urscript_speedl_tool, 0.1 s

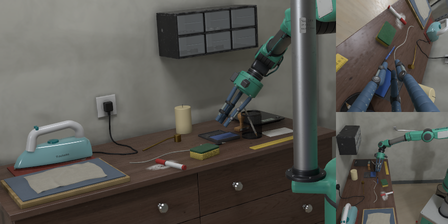R 169 535 2061, -63 76 -14, -67 -63 -39, 27. Camera 631, -2 23 97, 100 7 0

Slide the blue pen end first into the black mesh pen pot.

speedl(in_tool([0.001, 0.001, 0.116, 0.19, 0.46, 0.05]), a=5)
rq_move(200)
